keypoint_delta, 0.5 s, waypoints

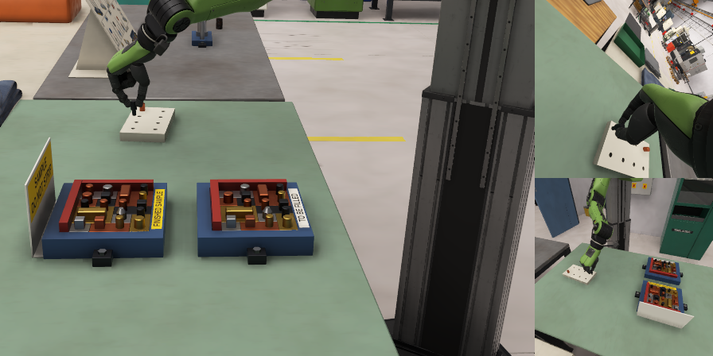R -261 462 1464, 9 97 24, -99 5 15, 2, tips 15 34 124, 17 56 125, 6 45 63, -10 43 55. Base. Camera 558, 1 39 92, 100 -4 0

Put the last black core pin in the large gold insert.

R532501404483501503492502489t503513496i502486494m500500500r500500500 B500500500
